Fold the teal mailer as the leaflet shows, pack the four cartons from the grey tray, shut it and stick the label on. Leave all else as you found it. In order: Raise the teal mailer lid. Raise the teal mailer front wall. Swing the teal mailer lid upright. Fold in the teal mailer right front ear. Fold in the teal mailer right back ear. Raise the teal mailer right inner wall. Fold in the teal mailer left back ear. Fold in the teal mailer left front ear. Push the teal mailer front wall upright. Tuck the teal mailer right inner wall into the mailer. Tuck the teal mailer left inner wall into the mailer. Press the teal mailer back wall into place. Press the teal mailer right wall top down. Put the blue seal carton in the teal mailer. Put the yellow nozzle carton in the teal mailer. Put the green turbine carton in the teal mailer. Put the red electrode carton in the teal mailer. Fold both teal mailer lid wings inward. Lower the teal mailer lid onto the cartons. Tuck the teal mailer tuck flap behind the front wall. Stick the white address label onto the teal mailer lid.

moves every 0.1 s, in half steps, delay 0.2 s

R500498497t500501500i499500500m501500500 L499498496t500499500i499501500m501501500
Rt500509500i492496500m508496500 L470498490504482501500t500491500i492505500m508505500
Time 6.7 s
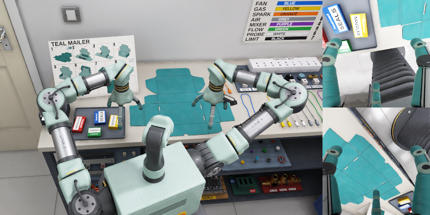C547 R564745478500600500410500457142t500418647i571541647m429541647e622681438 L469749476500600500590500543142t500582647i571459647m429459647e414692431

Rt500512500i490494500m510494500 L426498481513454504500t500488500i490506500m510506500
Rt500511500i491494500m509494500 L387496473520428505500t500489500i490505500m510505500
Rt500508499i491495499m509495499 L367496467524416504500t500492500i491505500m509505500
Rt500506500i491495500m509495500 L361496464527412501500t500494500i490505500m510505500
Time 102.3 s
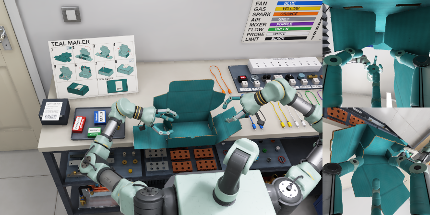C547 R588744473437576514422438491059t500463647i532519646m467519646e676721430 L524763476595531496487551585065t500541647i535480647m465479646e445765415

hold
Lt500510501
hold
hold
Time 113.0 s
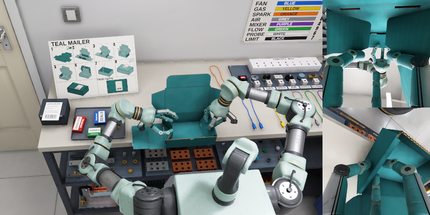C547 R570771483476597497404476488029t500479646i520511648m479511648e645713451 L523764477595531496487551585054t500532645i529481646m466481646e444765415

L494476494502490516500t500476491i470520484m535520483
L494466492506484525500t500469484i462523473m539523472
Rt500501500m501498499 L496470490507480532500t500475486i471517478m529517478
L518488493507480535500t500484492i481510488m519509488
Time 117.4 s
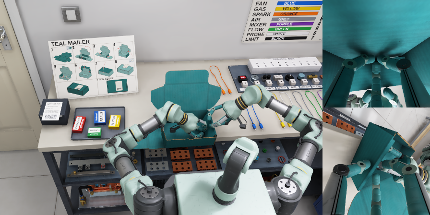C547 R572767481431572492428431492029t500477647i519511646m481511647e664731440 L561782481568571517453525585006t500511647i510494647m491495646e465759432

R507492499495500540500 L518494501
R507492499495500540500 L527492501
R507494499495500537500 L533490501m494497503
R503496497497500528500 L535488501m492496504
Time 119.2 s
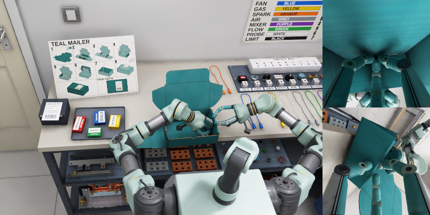C547 R576765483410542491458409495025t500483645i519511646m481511647e671745432 L568779482568571517453525584002t500513647i510492647m498499643e471758436

R479528490t500492504 L510510496i501502500m463478508
R479528490t500492504 L513514496
R479528490t500491504 L514516494m464479508
R479532490t500489505 L516522496i501500500
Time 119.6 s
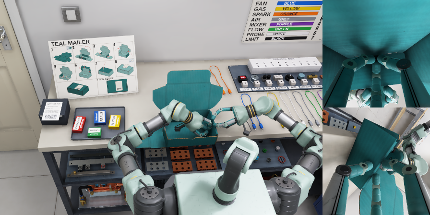C547 R576768483410542491459409495025t500484645i519511646m481511647e671746431 L566780482568571517453525584006t500512647i509494646m491495645e470758435

R479536490t500486505 L518528496m467480507
R477536492t500486505i501496500 L520528497
R479534493t500487505i501495501m500495500 Lm471481506
Rt500489504i501491500m501493499
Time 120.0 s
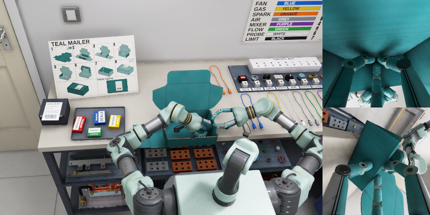C547 R576770482409541491460409494031t500481646i518517646m481517647e671748431 L565782482569570518453525585010t500512647i510494646m486493647e469760434

Rt500500501i498490498m503490498 L523520497m474482507
Rt500507498i491486495m509486495 Lt500501500i502501501m475482507
Rt500511496i487484492m513484492 Lm476483507
Rt500513495i485481490m516481490 Li503501501m477483507
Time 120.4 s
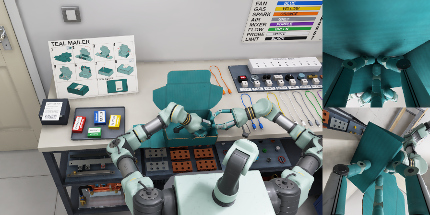C547 R576771482409541491459409495036t500479646i519520647m481520647e670748431 L565782482569570518453525585009t500511646i508493646m485492647e469761433

Rt500517493i480478487m520478487 Lt500502501i504501502m478484507
Rt500518492i478478485m523478485 Lm479484507
R480514492t500510496i485482490m515482490 L523516497m480484507
R480510492t500495501i503490498m497490498 L521514496i505501502m481484507
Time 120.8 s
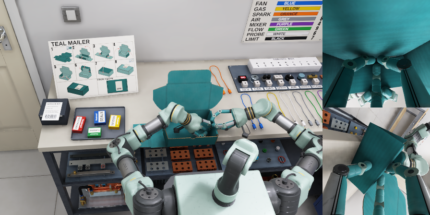C547 R576772482410542491458409495031t500481644i514522646m486521646e670748431 L565782482569570518453525585009t500511646i508494646m486493647e469761434

R477506492t500484503i517497502m483497502 L521512496i506501502m481485507
R477504492t500482503i520499502m480499502 L521510496t500502501m481485507
R480504492t500481505i520500502m480500502 L521508496i506500502
R483500492t500483504i515498500m485499500 L520504494m480485507
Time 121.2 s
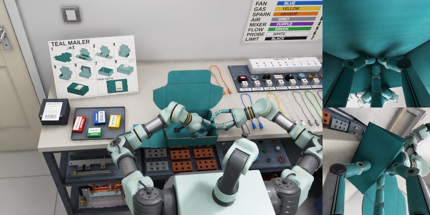C547 R575772482410542491458409495036t500477643i519521645m481520645e670748432 L566782482569570518453525585008t500512647i509495646m489494647e470760434

R483496492t500489503i508498500m493498500 L517502494
R483492492i500498500m500498500 L516500496i506500502
R483492492i496499500m504499500 L514496494
R483492492t500502501 L513494496t500499500
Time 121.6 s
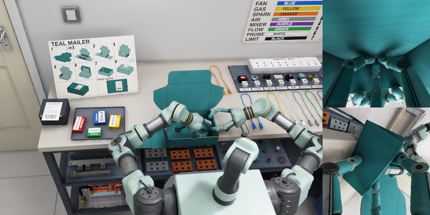C547 R574772482410542491458409495067t500457647i536518646m464519646e670748432 L567782482568571517453525585008t500512647i509494646m490493648e470760434

Rt500506501i497500500 L516492496i506500502m479486506
Rt500509500 L518488496i505500502
Rt500511500 L521486496
Rt500514499 L524482496m477486507
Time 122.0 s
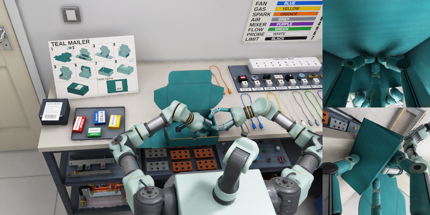C547 R574771482410543491458410495065t500453648i532518646m468518646e670747432 L567782482568572517453525584007t500512647i511495647m492494647e471759435

Rt500515499 L523484497m476486507
Rt500516498 L524484498i503499502m474485508
Rt500516498 L524484498i502499501m472484508
Rt500516498 L525482497m470484509
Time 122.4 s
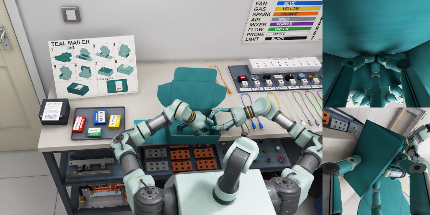C547 R574771482410543491457410495061t500457648i531518646m468518646e670747432 L569780482567572517452525584005t500512647i512495647m495496645e472758436

Rt500515498 L527482496i501499501m467483510
Rt500514498 L527484496m465482510
L524488496i500498501m463481511
Li500497500m462480510
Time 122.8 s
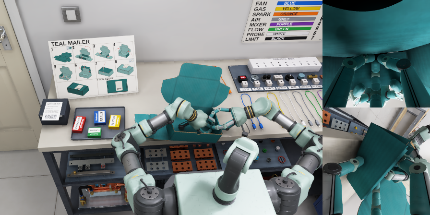C547 R575771483410543491457410495057t500463646i531518646m468518646e670747432 L571777483567572517452525584003t500512647i512495647m497497643e474756437

Li499497500m460479511
Li498497500m458478511
Li498497499m457478510
Rt500510499 Li497497499m455477510
R474492489 L514496494i497497499m454476510
R474480489 L506502494m453476510
R474470489t500510500 L496510493i497498500
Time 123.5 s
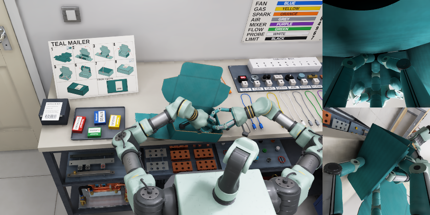C547 R575771483410544491457410495056t500465646i531518646m468518646e670747432 L571777483567573517452525584003t500512647i512494647m497497643e474755438

R474464489 L493520493i499500500
R474460489 L493526493i500502500
R476458490t500517497 L493532493i502503500
R477462492t500522496 L500528494t500501500m464482506
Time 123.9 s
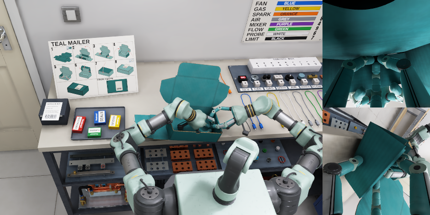C547 R575768483410544491457410495060t500459648i531518646m468518646e670746432 L569778482568572517453524585008t500512647i508492646m489494646e472756436

R479472490t500525495 L516518496i504502501m467484505
Rt500526494 L527506496i505502501m471486504
R480488492t500528493 L534502497t500502501i505502502m472487505
R477490492t500529492 L534498497t500502501i506502502m474488505
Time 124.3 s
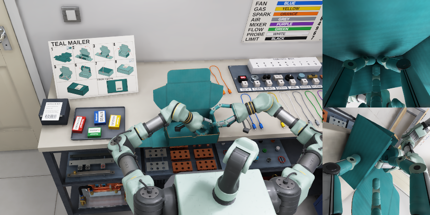C547 R575764482411544491457410495063t500454649i531518646m468518646e670744433 L566781482568571517453525585011t500510646i507493645m483490649e470759435

R474492489t500530492 L534494497t500502501m475488505
R472494489t500531491 L534494497i505500502m475487505
R470494488t500531491 L534492497t500499500i505498502m475486505
R470494488t500531491 L534492497t500499500m474486506
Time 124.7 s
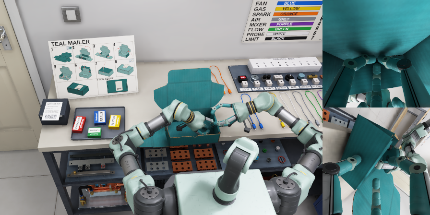C547 R576764483411545491456411495061t500457647i531518646m468518646e671743432 L569779482569570517453525585010t500512647i510497646m486493649e472759435

R469494486t500530491 L535492495m473485506
R469494486t500530491 L532494495i502498502
Rt500529491 L530498495i501498501m469482507
Rt500528492 Li500498501m466481509
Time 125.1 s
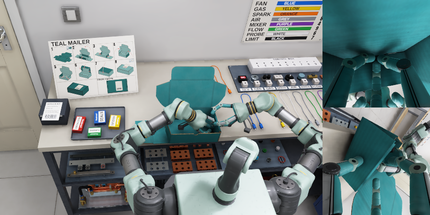C547 R576764483411545492455411495058t500462646i531518646m468518646e671743432 L570777483569570517453525585006t500512647i513495647m493497646e473757436

L525504494i499499500m464480509
Rt500526493 Li498500499m462479509
R467490488 Li497501499m461478510
Rt500525493 Li498501499m459477510
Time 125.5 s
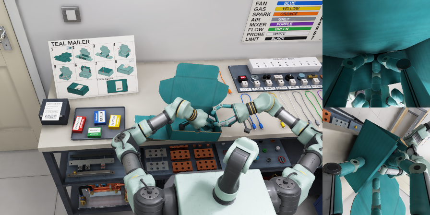C547 R576765483411545492455411495056t500465645i531518646m468518646e671744432 L571776483569571517453525585004t500512647i513493648m496498644e474757437

Rt500524493 Lm458476510
R469494486t500507499i494497500m506497500 L521512493m456475509
R473504488t500501500i490494500m510494500 L513526493m455475509
R476514487t500499500i490494500m510494500 L507536493m455475509
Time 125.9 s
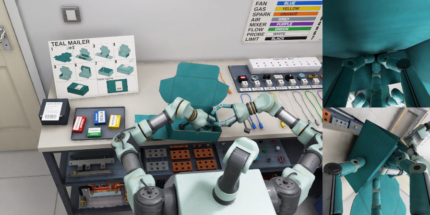C547 R576765483411545492455411495056t500465646i531518646m468518646e671744432 L571776483569571518453525584003t500512647i511494647m497498643e474756437

R479524490t500504500i498499499m502499499 L504532493
R479528490t500510499i498499498m503499498 L503522494m460477507
R479528490t500513499i497499498m503499498 L504514493i501500500
R479528490t500512499i496497498m505498498 L506512494m465479506
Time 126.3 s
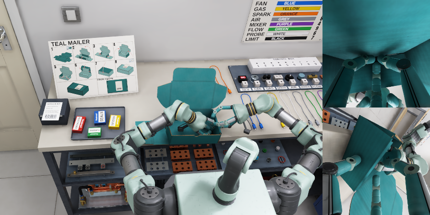C547 R576766483411544491456410495048t500456646i522513646m477513646e671745432 L570781483568571517453525584008t500512647i509494646m488494647e473759436

R479528490i495497498m505497498 L507512496t500501500m468480505
R476528490t500508500i495497498m505497498 L506514494t500502500i503501501m470481505
R473530490t500507500i494496498m506495498 L504516493i504501501m471482504
R473530490t500506500i493493497m507493497 L504518493t500503501m473483505
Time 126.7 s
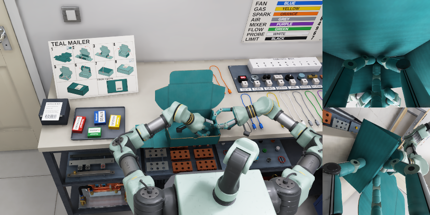C547 R577770483410543491457410495037t500468644i520512644m480513644e671747431 L568782482569571518453525585009t500510646i508494646m484492649e471760435

Rt500506500i492491496m508491496 Lt500504502i506501502m476484505
Rt500505501i491489495m509489495 Li507501503m478485505
Lt500505503i508501503m480485505
Rt500505501i490486494m510487494 Lt500506503m482486505
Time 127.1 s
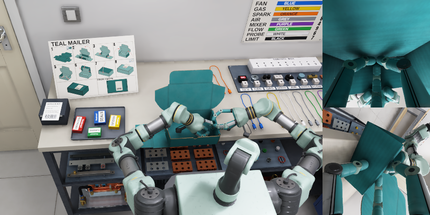C547 R577772483410543491457410494034t500474641i517517644m482517645e670748431 L568783482569570518453524585010t500509645i506494645m482491649e471761434

Rt500506501i489486494m511486494 Li509501503m483486504
Rt500507500i488485493m512485493 Lt500507503i510501503m485487504
Lt500508504i511501504m487488504
Rt500509500i486484492m513484492 Lm488488504
R473512490i486483491m514483491 L513508496t500509504i512501504m490489504
R473508490t500510499i485482490m515482490 L520500497i513501504m492490503
R473504490t500511498i484482489m516482489 L527494498t500509504i513501504m493490503
R473502490t500513498i483481489m517482489 L530488498i512500504m493489503
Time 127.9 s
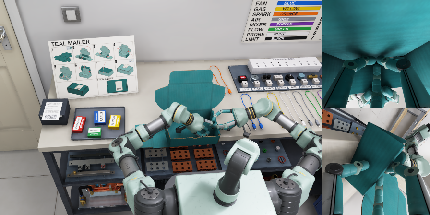C547 R577772483410544491457410494032t500475641i515518644m485518644e670748432 L568783482569571518453524585009t500510646i507494645m483492650e471760434

R473502490t500514497i482482488m517482488 L533488498
Rt500516496i481482487m516482488 L535490495t500502500i509498503m488489504
Rt500515497i485487491m511486492 L537490494t500497498
Rt500511498i491491495m506491496 L537490494t500494498i507497503m480486507
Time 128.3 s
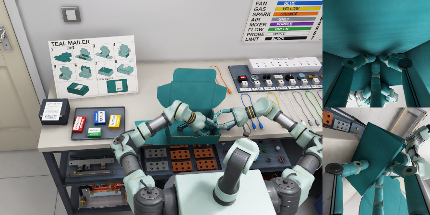C547 R577771483411544491456410495026t500473643i514513643m490513643e670747432 L570781483568571517452525584010t500518649i512496647m494495646e473759436

R472510489t500508499i496495498m501495499 L531496494t500494498i505497502m477484508
R469514489t500503501i501499501m495499502 L523502494i503498502m473483510
R469516489t500502501i503500501m494499502 L521508493t500496498i502498501m471482509
R469518489 L518512493t500495498i500498501m469482510
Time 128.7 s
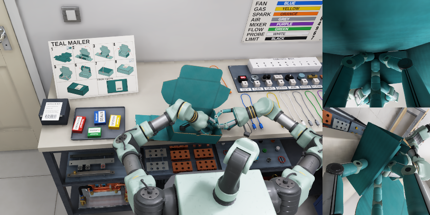C547 R577771483410543491457410495024t500471644i514510643m490510642e671747431 L572780483568571517452525584006t500515648i516496648m500498643e475758437

R469518489 L515516493t500495498i500497501m467481510
R469518489i500498500 L514520494t500496499i499497501m466480510
R469516489 L514524494t500499500i499496501m465479510
R470518490 L514526494t500501500i499497501m464479510
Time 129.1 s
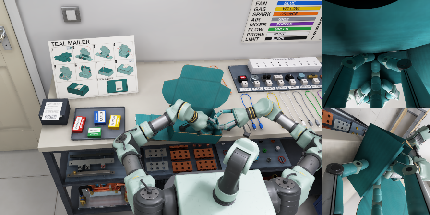C547 R577772483410543491457410495028t500473643i516511644m485511644e671748431 L572780483568571517453525584004t500512647i514495648m498498643e475758437

L515526493t500501500m463479510
Li500499500m463479510
Li501500500m463479510
Li501501500m463478510
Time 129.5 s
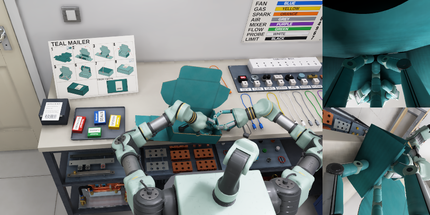C547 R577773483410543492457410494029t500474643i517513645m484513644e670748431 L571781483568571518453524585005t500511646i511492648m494496644e474759436

hold
Li501502500m462477510
Li502502500
Li502503499
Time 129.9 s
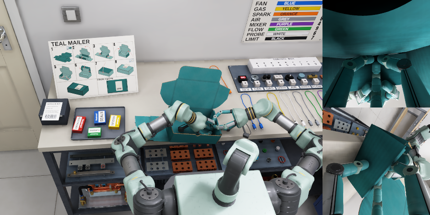C547 R577773483410544491457410494030t500474643i517514645m484514645e670748431 L570781483568571518453525585006t500512647i510492647m493496644e474759436

R473510490i500496500m500496500 L521522496
R479500490496496510500t500498503i503498500m496498500 L516522496
R483488492497496511500t500496504i507500502m492501502 L511522494
R489478492496498513500i509501502m491502502 L506520494i503502501
R491472492497498514500t500497503i508501501m491501501 L507518493
R494468492497498514500t500500502i505501500 L507516493i505503502
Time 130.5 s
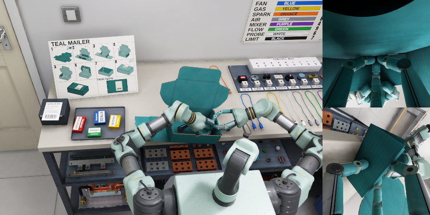C547 R577772483410543491458409495034t500472644i519514645m481514645e670748431 L570781483569571518453525585006t500512647i508493645m491494645e473759436

R496464493497498517500i502501500m498500500 Lt500502501m468482506
R493462493497498517500t500508498i494497498m507496498 Li506502502m472484504
R491464494499498516500t500522493i481489492m520489492 L508508494i507502502m473485504
R489472494t500535486i468482481m532482481 Lt500503502i508502503m475486505
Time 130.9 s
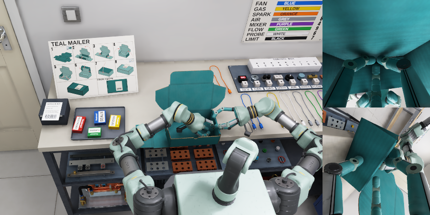C547 R578768483408538490463407496052t500460649i527515647m473515646e671748430 L569783482569571517453525585009t500510646i507494646m485491649e472760435

R487484493t500540482i467481476m533481476 Lt500504502m476486505
Rt500501501i516509507m483510507 Li509502503m477487505
Rt500486507 Lm479488505
Lt500505502m488493502
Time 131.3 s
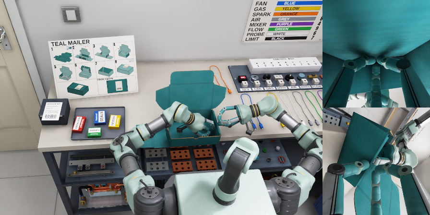C547 R579764483406533490467406496003t500483640i505500635m495499635e672748430 L569783482569571517453525585009t500510646i507494646m484490649e472760435

Rt500481507 Li510502503m491495502
Rt500481506i504503501 Lt500505502m493496501
Rt500479505 Lt500505502i511501503m496497500
Rt500476505 Lt500506502m498499500
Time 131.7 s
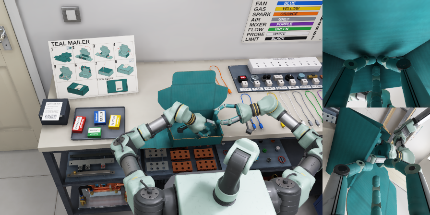C547 R578761482406531490469405495034t500483642i525514646m475515646e672748430 L570782482568571517453524585014t500510646i507495646m477487652e473760435

R497514497497500500500t500474505 Li512501503m501500499
R497514497t500473506 Lt500506503i513500504m503502499
Rt500472506 Lm505503499
Rt500475506i499500500 Li513499504m507504498
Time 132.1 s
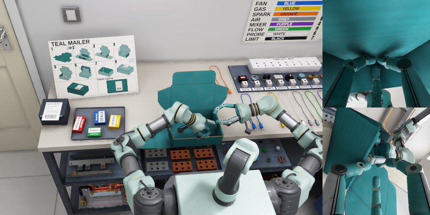C547 R577761482405531490470405495038t500479643i526515647m474515646e671748430 L570782482568571517453524585014t500511646i508495645m478488651e473760435

R499508499497500497500t500493505i496498500m504498500 Li513499504m509505497
R503492500499500493500t500497503 Li514499504
R514482503499498493500t500498503i496497500 Li514498505m505503498
R528478503500498494500t500497502i499499500m501500500
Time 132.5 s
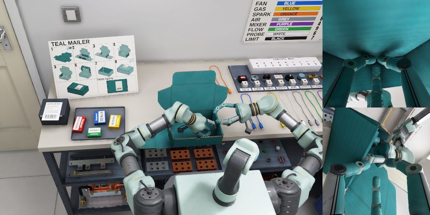C547 R577761482405531490470405496038t500478644i525515647m474515646e671748430 L570782482568571517453524585010t500511646i508496645m485492649e473760435

R535492504t500507498i490494496m509494497 Li514498505
R531512503t500516493i481489490m519489491
R518530501t500499501i500500501m500499501 Lt500505502i515498505
R506540500t500493503
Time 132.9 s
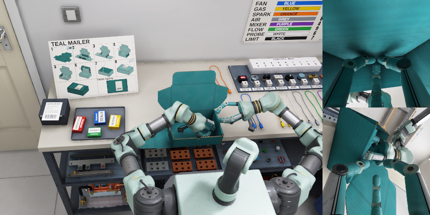C547 R581759483407534489466406496032t500477646i521512646m478513646e673745430 L570782482568571517453524585007t500512647i509495646m489494647e473760435

R497538497t500490504m490506505
R491534497 Li515497505
R491526497 Li516497506
R493522499i501501500 L500510497
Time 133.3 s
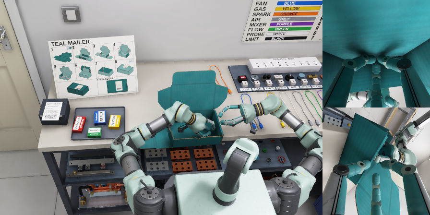C547 R583765483407534488466406496029t500477647i519511646m480511646e673747429 L570782482568571517453524585007t500512647i509495646m489494647e473760435

R497518497 L503510497
R499518499 L504508499i516497506
R499518499 L507508499i516496506
R499520499
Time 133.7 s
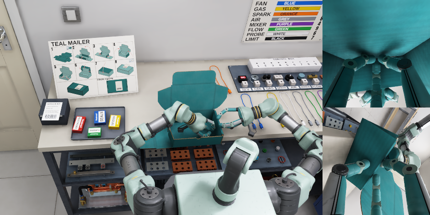C547 R582769483407534489466406496032t500476647i521512647m479512647e672749429 L570782482568571517453524585008t500513647i509495646m489494647e473759436

R499522499i501497500m500497500 L507510499t500501501
R499526499 L508510500t500499500
R499524499i500494499 L511510500
R499524499i499493499m500493499 L514512500t500498499i514495505
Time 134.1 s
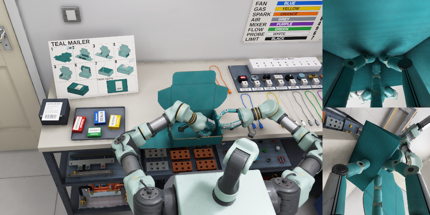C547 R583771483406533489467406495036t500476647i521517647m479517647e672750429 L571782482568571517453524585011t500516648i511495647m489494647e474759436

Ri499491499m501491499 L517514500t500497498i513495504
R497520497i498488499m501489499 L517514500
R497520497i498486499m501487499 L518516501t500498499i513495504
R497522497i498485498m501486498 L520516500m498499501
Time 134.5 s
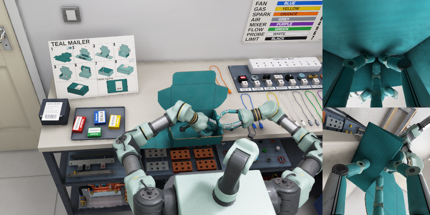C547 R583772483406532489468405495040t500476647i521522647m480521647e672751429 L572782483568571517453524585009t500514648i511495647m490495647e475759437

Ri498484498m501485498 L520518500m496498501
Ri498483498m501483498 L518520498499498501500m494496502
Ri499482498m501482498 L516520498i512496504m492495503
Ri498481497m502481498 Lm490494505
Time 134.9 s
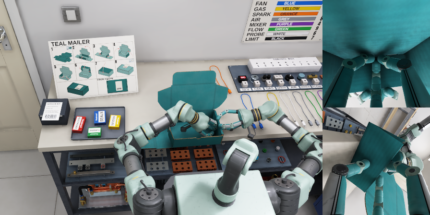C547 R583772483406532489468405495039t500476647i520521647m480521647e672751429 L574782483568571517453525585004t500512647i511494647m495497644e477759437

Ri499480497m502481497 Lm489493506
Ri498479497m502480497 Lm487492506
Ri498479497m502480497 Li514498505m486492506
Ri498478496m502479497 Lm485491507
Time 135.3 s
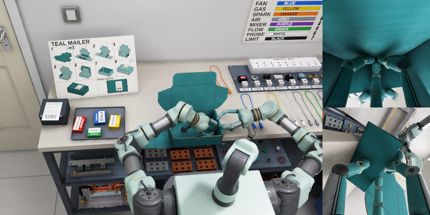C547 R583772483406532489468405495037t500476647i520519647m479519647e672751429 L574782483568571518452525584003t500512647i509493646m496498643e477760437

R499522499499500493500t500505500i497484498m503485498 L510516498t500505500i519495504m479488506
R501500501500500486500t500512500i491487499m510487499 L494510494t500516500i528490503m469482505
R501474504500500480500t500512500i491488500m510489500 L477500492t500527499i539485501m458476502
R501452504501500476500t500506500i490488499 L462482490496500501500t500534499i546482499m451472500
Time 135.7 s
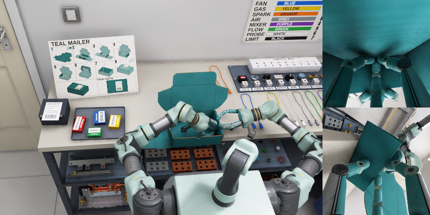C547 R583771483406532489468405495035t500476647i520517647m480517647e672751429 L574782483569571518452525584004t500512646i509492646m495497644e477760437

R501440501504500476500t500504500i492491498 L456462488493498501500t500531499i545484498m453473498
R500440494504500479500t500510495i489492493m511491493 L460432486487496499500t500521499i540488498
R500446489504500479500t500504499i498499499m502498499 L465404485482492496500t500499501i529495497
R498454487503500480500t500502499 L467384488479490493500t500489503i510500500m490495500
